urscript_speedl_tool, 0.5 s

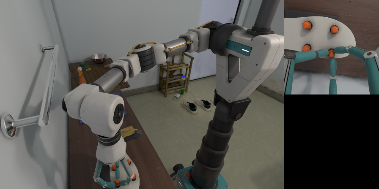R -84 518 286, 1 100 -1, 2 -1 -100, 18, tips 0 -15 199, 16 4 200, -10 10 199. Base. Camera 701, 0 54 84, 100 0 0

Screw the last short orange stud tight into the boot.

speedl(in_tool([0.002, -0.001, -0.130, 0.02, 0.00, -0.01]), a=5)
rq_move(197)
set_thumb([0.000, -0.018, 0.001])
set_index([0.011, 0.013, 0.000])
set_middle([-0.018, 0.005, 0.002])
set_base([0.000, 0.000, 0.000])
